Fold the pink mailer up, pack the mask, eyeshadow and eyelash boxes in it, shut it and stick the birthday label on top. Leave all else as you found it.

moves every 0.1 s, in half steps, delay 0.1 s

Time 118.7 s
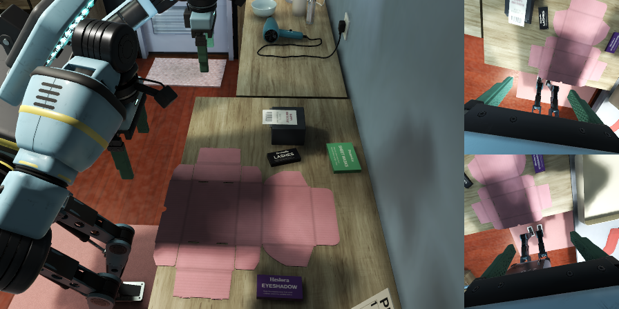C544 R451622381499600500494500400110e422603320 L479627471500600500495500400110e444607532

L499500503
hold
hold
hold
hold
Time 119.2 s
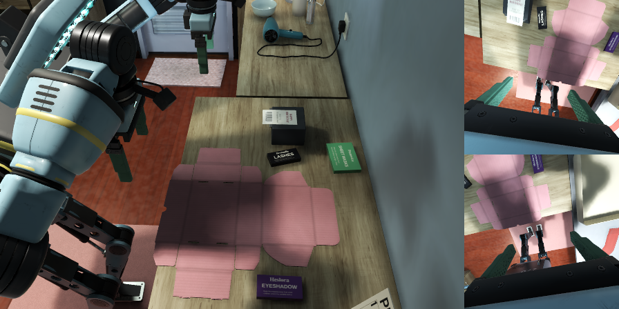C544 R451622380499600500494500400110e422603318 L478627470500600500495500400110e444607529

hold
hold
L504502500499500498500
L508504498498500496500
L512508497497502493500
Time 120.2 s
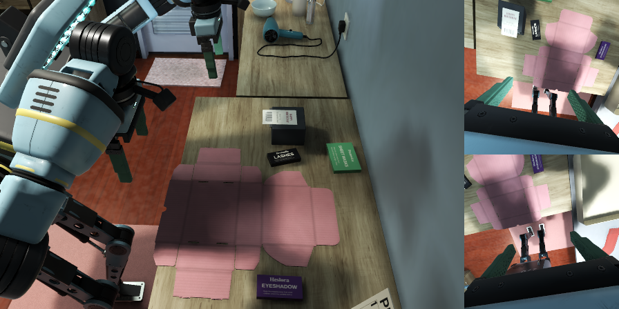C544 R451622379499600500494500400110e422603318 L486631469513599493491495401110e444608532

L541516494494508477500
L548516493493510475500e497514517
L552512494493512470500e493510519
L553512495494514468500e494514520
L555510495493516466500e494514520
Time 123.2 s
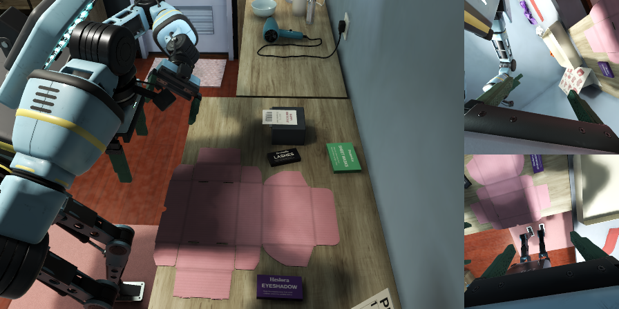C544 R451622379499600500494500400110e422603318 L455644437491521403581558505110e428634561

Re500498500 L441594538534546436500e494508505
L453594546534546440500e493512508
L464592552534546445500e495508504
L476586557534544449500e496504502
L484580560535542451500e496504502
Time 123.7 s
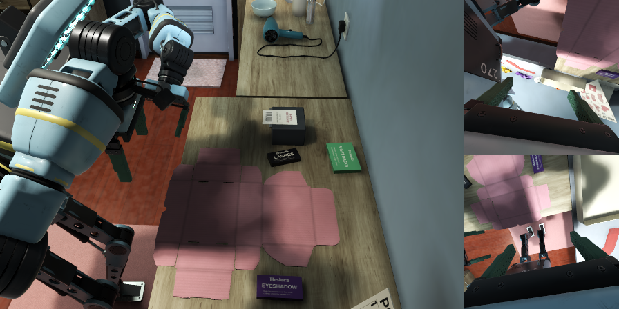C544 R451622379499600500494500400110e422603318 L441669450475559424596508474110e426636563

L494574562534540454500e496504502
L501566565534538458500e494502505
L506556566533536463500e496504502
L510548564531532468500
L515542561530530471500
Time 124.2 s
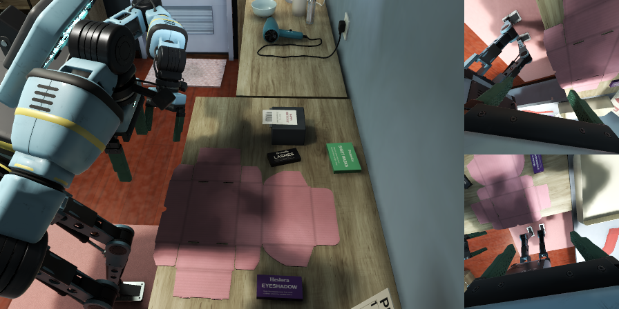C544 R451622379499600500494500400110e422603318 L440687467482587455578485439110e424637564

L518534558529528471500
L518526553528524474500
L518520549527522477500e497506503
L518516544525520482500
L517512541521516484500
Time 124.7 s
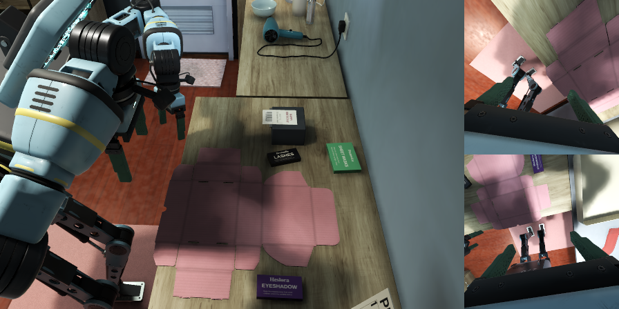C544 R451622379499600500494500400110e422603318 L446696483498599484555488418110e422638565

L514508535518514487500
L513506529516512488500
L511504524515510489500
L508502518510506493500
L507502515507504497500
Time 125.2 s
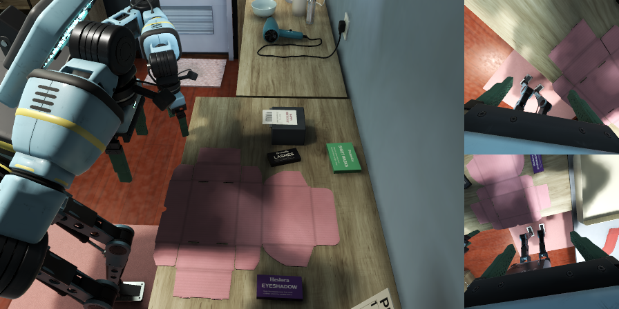C544 R451622379499600500494500400110e422603318 L449697491507600497545494411110e422638566

L504502509505502497500
L502500504
hold
hold
R500528515500514500496 L512504479501506502500
R499556531500530500493 L525506460500510504500
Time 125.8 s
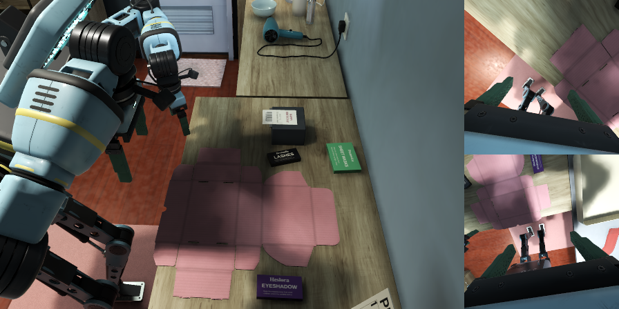C544 R451622380499600500492500400110e422603318 L450697492508600500544496410110e424638564

R502566537502534499500 L533508452500512504500
R501564535502534499497 L534508454500512504497
R499564536502534499500e510506507 L530506455500512504500
R499564536502534499497 L530506455500512504500
R500562533501534497500 L532508454500512504500
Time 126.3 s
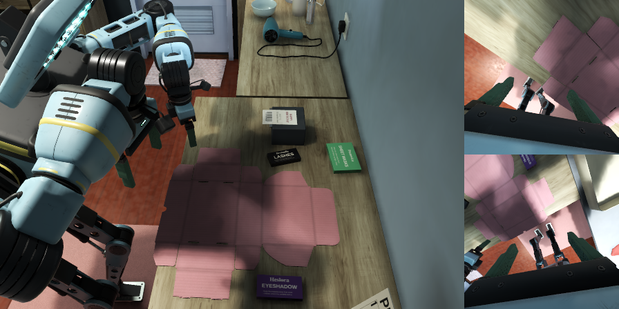C544 R451639389499600501464500407100e425606319 L458699480504600499535498406107e435638555

R499564531502534499496 L531508453500512504500
R499564531502534499500 L531506453499510503500
R497564532502534499497e516506517 L532506454499510503500
R497564532502534499500 L532508454500512504497
R497564532502534499496 L530508455500512504500
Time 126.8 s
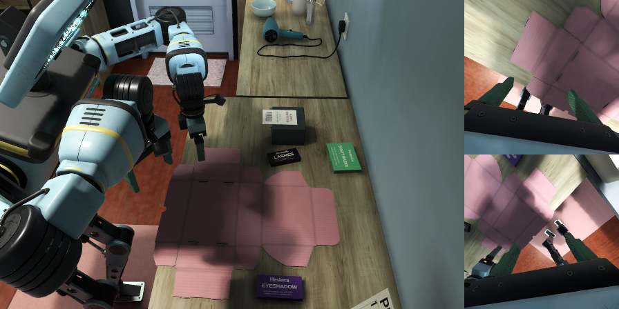C544 R450656397501600501436501423090e430608323 L466701468500600499525499403107e446640542

R496564530502534499500 L532508454500512504500
R496564528501534497497 L532506454500512504500
R496564528501534497500e521510526 L530508455500512504500
R496562528502534499497e521508530 L530508455497510503500
R496562528502534499500 L532508454497510503500
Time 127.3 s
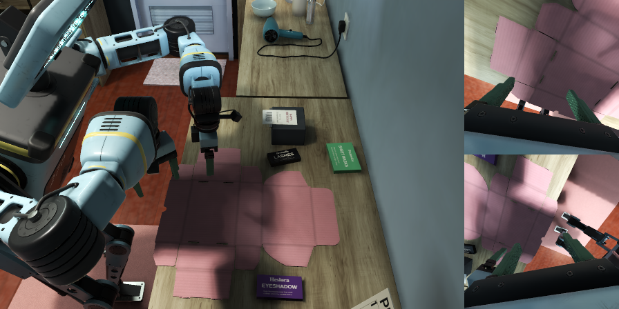C544 R449676406503600501413503451080e437612331 L476704454494600499512500401104e455642526

R494564529502534499497 L534506454500512504497
R493564528502534499500 L531508453500512504500
R493564528502534499496 L531506453500512504500
R491564528502534499500 L530506455499512503500
R491564528501534497497 L530508455499512503500
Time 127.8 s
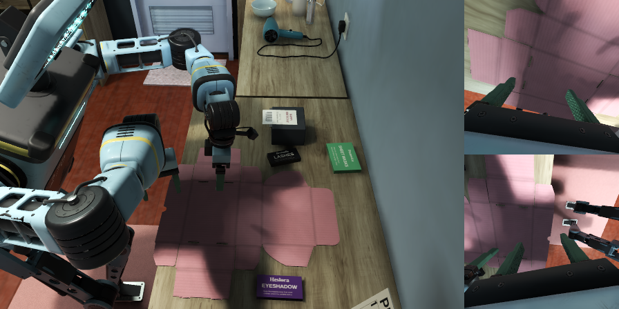C544 R447692413503600500402503478073e443617338 L483705443490599500503500400101e459644513

R490564527501534497500e521524545 L532508454500510504500
R489558525502532499500 L529506458502510504500
R494534516502520499500 L517504475
R498512505
hold
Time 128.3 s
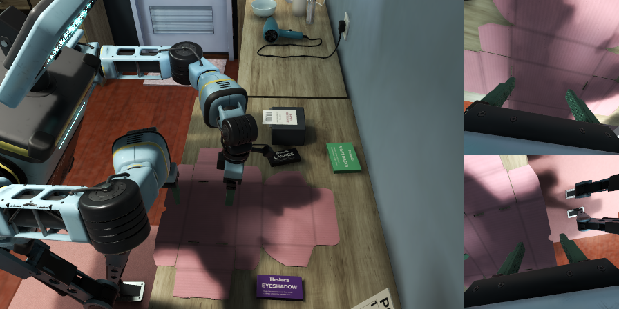C544 R445707420505600500400505506070e448624348 L491707432486599501493500400101e460646498

hold
hold
L502500499
R500522500 L501522502
R497562503 L501560506
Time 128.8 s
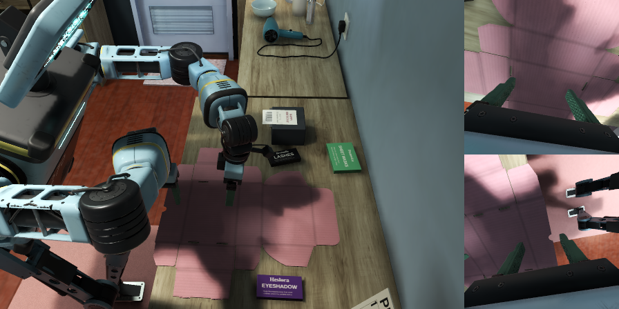C544 R445707420505600500400505506070e448624348 L491707432487599501494500400101e460646498

R497580503 L502578508
R498570501e509540516 L503568505
R498552501500500500500 L499550503
R498538501 L499538503
R500526500 L500526500
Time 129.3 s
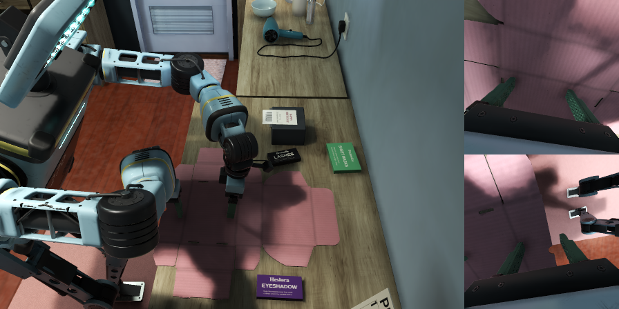C544 R444724421505600500400505506070e451634352 L491723433486599501494500400101e460654498

hold
hold
hold
R514510498 L500520500
R528508498 L500524500
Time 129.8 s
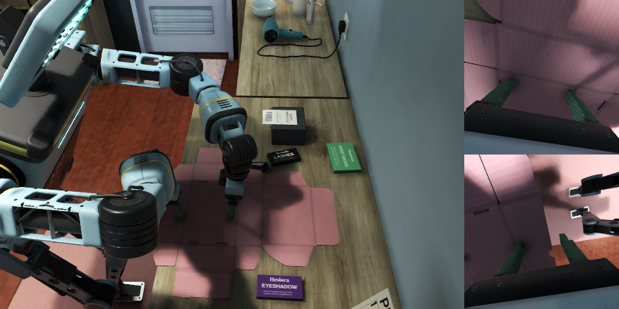C544 R444725421506600500400506506070e451636352 L491725433487599501494501400101e459655497

R536508497
R532508498
R523508498
R514506498
R513498499
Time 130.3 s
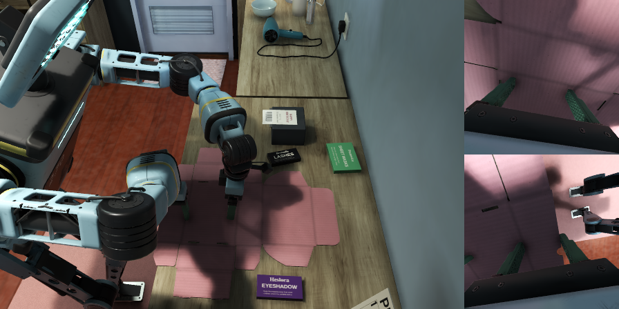C544 R449725421505600500400505506071e451636351 L491725433488599501494501400101e459655497

R513488499
R513480499
R513476499
R515476500
R518474501500500496500
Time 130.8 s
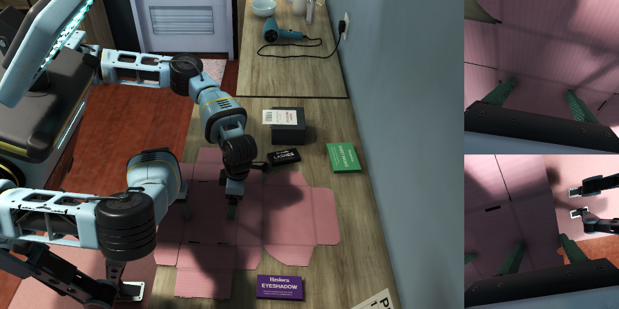C544 R449722420504600500400504506072e450634350 L491724433488599501494501400101e460655497

R520474500500500491500e496472502
R520474500500502485500
R522470501500502476500
R525468502500500467500 L496526500498502505500
R527470501498500463500 L496524500499502512500
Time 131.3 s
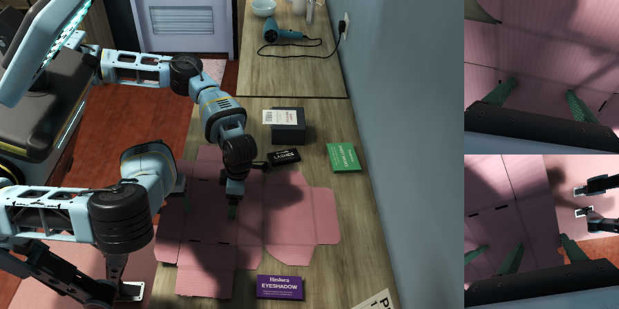C544 R451715420515599499401515505073e449626351 L492724433488599501495500400101e460655497

R529474502498502463471 L494522501499502518500
R536480501500502467500 L494520501499504522500
R538486502499502470500 L494518501499502522500
R541498499498502472462 L494516501499502522500
R547506498499502474500e503500516 L494516501500502520500
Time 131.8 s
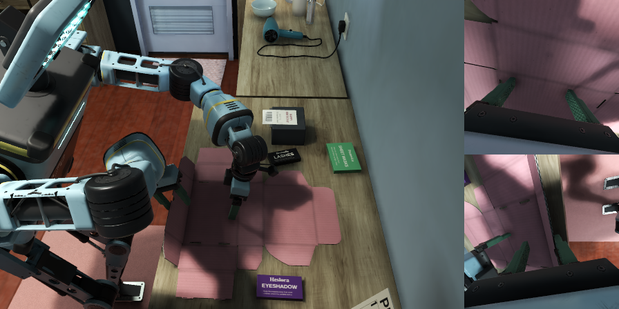C544 R457710420541591497409542505039e450623355 L492724433474597502494500400101e459657490

R553516495500500476500e504508514 L494516501500502513500
R556524496500500480500
R548534495498500486500
R542540496498502490500
R530548497
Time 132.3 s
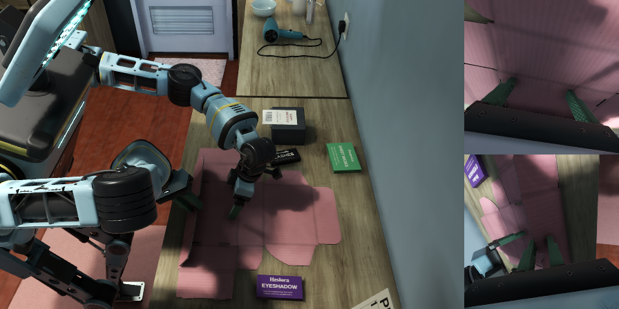C544 R469715419556582497418557504024e451627358 L492724433468595502494500400101e459657488

R519550498
R516548497
hold
hold
hold
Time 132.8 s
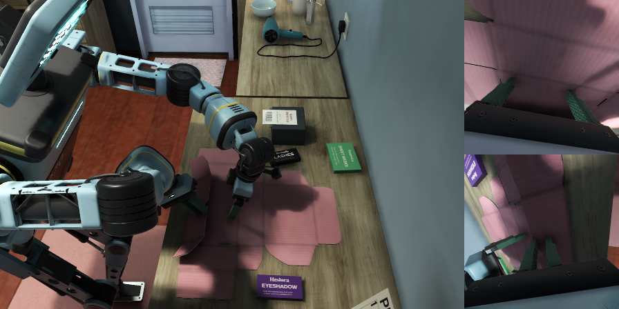C544 R470718419558582497419558505017e451629358 L491724433468595503493501400101e459657488

hold
hold
R499504498500500515500e498490490
R486476498503500530500 Le501504502
R473466499502500534500
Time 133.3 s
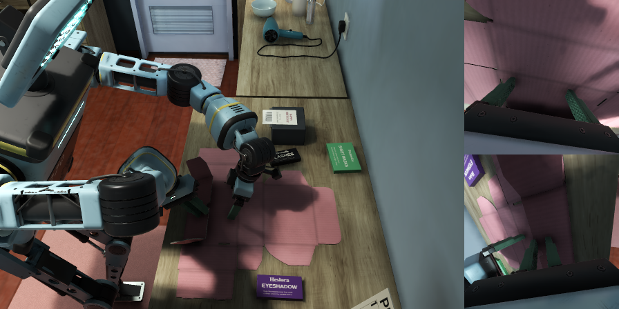C544 R470718419551586497414551505019e450626356 L491724433467594503493501400101e459657488

R470466501502500534500
R470474501502500534500
R472478496503498531510
R471474480508488523500
R473470464515478513517
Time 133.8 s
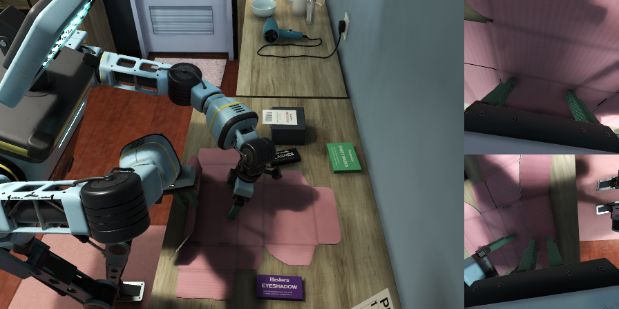C544 R462710419526597499403526505023e448622350 L491724433467594503493500400101e459657488

R471466456518472510500
R472468458518474510500e456492408
R485482476511484506500
R497496493
hold
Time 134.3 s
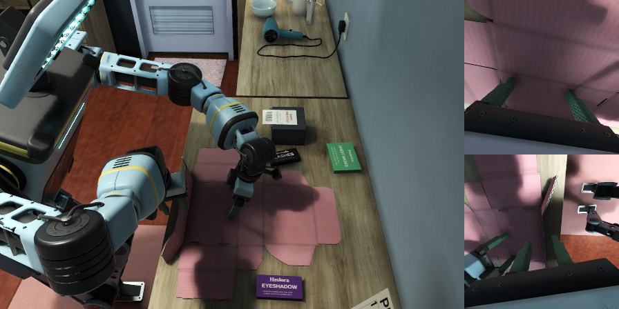C544 R455702409515597517402518488040e439620328 L491724433467594503493501400101e459657488

hold
hold
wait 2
R504504500
hold
hold
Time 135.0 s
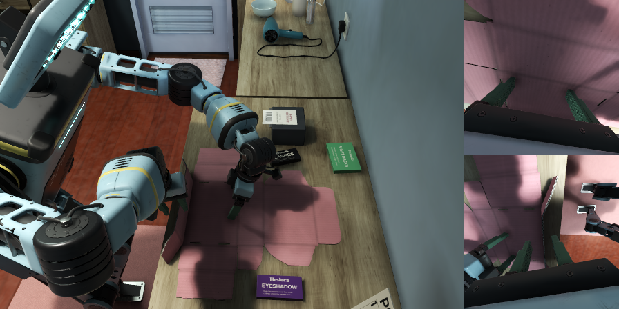C544 R456702409515597517402517488040e439620329 L491724433467594503493501400101e459657488

R500500500
hold
R511500491500492500504 L495504503497498495500
R530500475500478500500 L492484506497496484500
R542498463500468500505 L484474514496496473500
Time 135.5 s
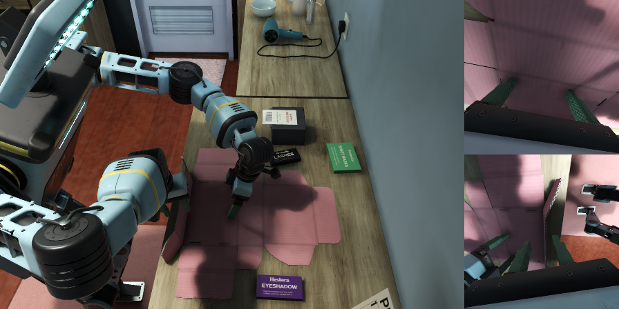C544 R457702408514597517403517483044e439620328 L491724434470595502494501400101e459656489

R545498459500466500500 L476480524497498469500
R543498460500466500504 L470498529497500470500
R545498459500464500500 L471504529500500471500
R545498459502464499504 L478510519499500478500
R543500460503466501500e491512484 L487520510
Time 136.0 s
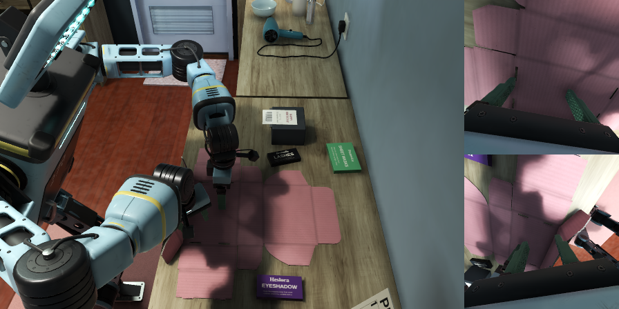C544 R471701396507597523415518450056e433626317 L484721441499600500495500400101e459650511

R543504465500466500504 L494528505499500498500
R544506471500464500500 L498530501
R540510477497464499500 L500526500
R537514481494466496500
R536520488491466495503
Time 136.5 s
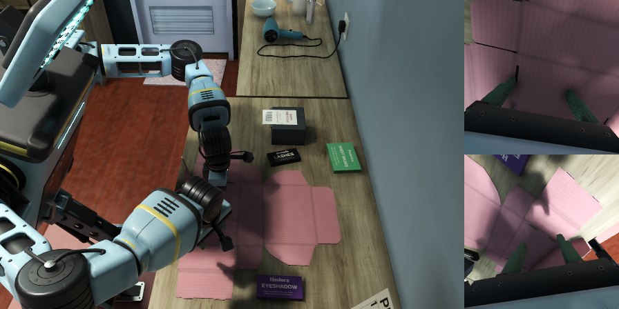C544 R480703389501597523433518428060e433629317 L483725441501600500495501400101e458652511

R536522492491466495500
R534524493489468496500
R532524494489468496500
R531526495491468495504
R533526496491468495500
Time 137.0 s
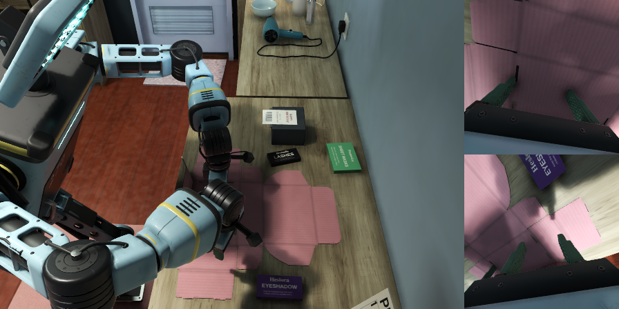C544 R490710386498599514463512408067e440633325 L483725441500600501495501400101e458652511

R532526494490466493500e517506527
R532526494491466495500
R530528493491470495503
R524532495491474495500
R517534494494482496500
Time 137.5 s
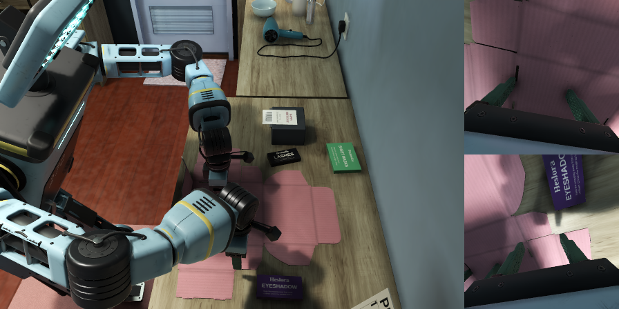C544 R497717385500600505492505400070e444637332 L483725441500600501495501400101e458652511

R510536498
R505538497
R503540501
R503530501
R502516499
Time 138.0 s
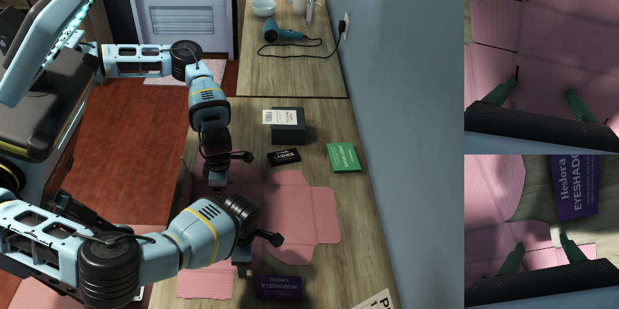C544 R498725384500600504495504400070e445641334 L483725441500600501495501400101e458652511

hold
hold
R505510515503498501500
R509508529
R509508533
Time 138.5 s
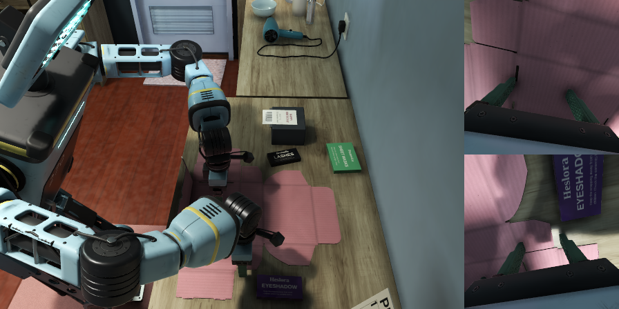C544 R499725386500600503496503400070e446642336 L483725441501600501495501400101e458652511

R506508528
hold
R502506514
R502498514
R502488514
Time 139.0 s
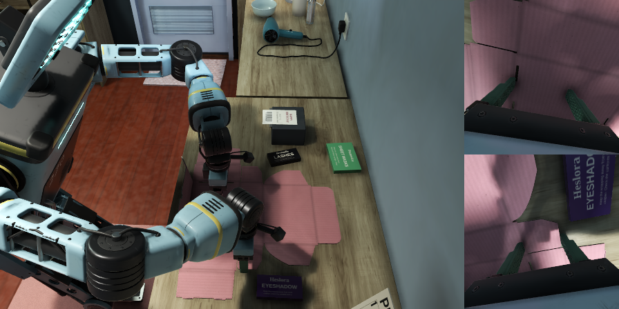C544 R499725388500600503496503400073e447642338 L483725441500600501495501400101e458652511

R502480514
R501476517
R500476520
R500476520506498499500
R501478522511498499500e497488495
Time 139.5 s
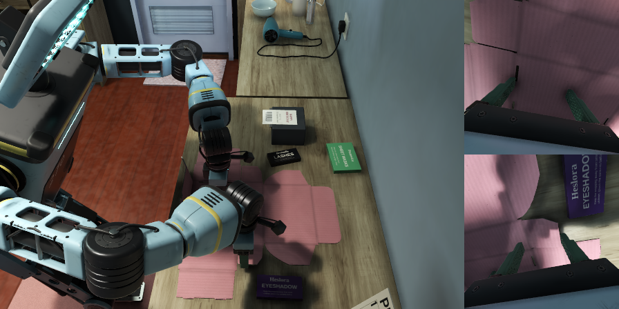C544 R499720390500600503496503400073e447639337 L483725441500600501496501400101e458652511

R501478522518500501500e493490485
R501476522527500501500
R499476522533500500500
R500478524537500498500
R500482524537498498478
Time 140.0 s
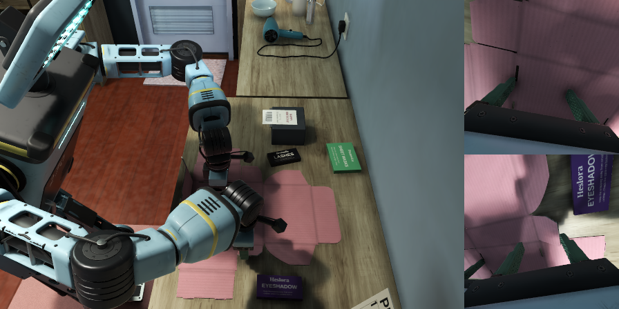C544 R500712392501597524496524403072e443639330 L483725441501600501496501400101e458652511

R504488527533498500500
R508496532529500500500
R509508549520500500500
R511518561
R513532567
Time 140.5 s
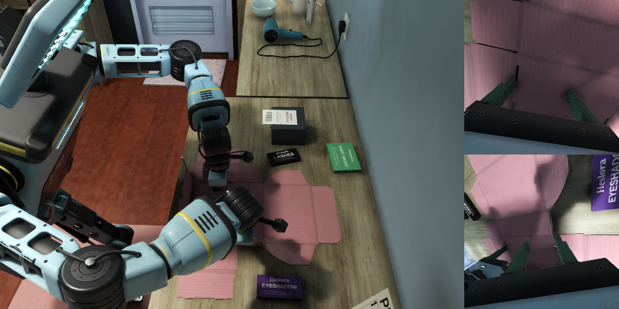C544 R500706401501591541496541409048e443641329 L483725441501600501496501400101e458652511

R513546558
R513554547
R508534542
R504542533
R505546524e506518523
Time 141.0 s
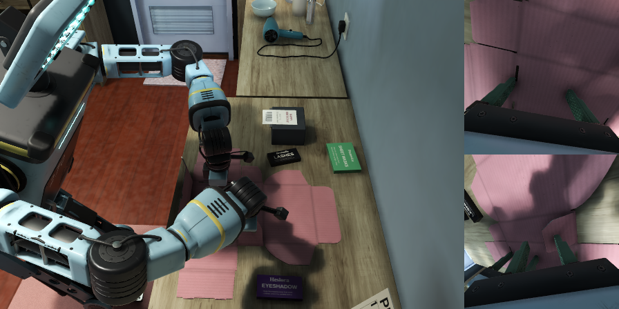C544 R502716413501591542497542409050e447647337 L483725441501600501496501400101e458652511

R504532514
hold
hold
R503504501499500503500
R503492497490498507500
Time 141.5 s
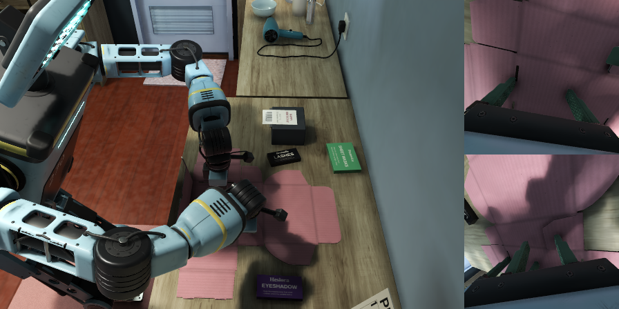C544 R502720415502591541496542409050e448649341 L483725441501600501496501400101e458652511

R501478488478494515493
R495470476473494517500
R491474467471496518492
R496484453471496518500
R504492447472496520491
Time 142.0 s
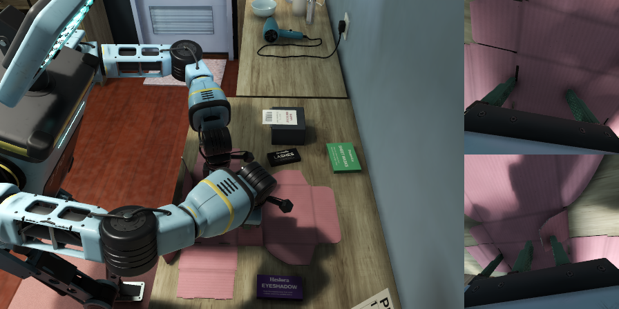C544 R501714408486597518496518402035e451642350 L483725441501600501496501400101e458652511

R514504441472498521500
R521510440474498521500
R515510460484500514500
hold
hold
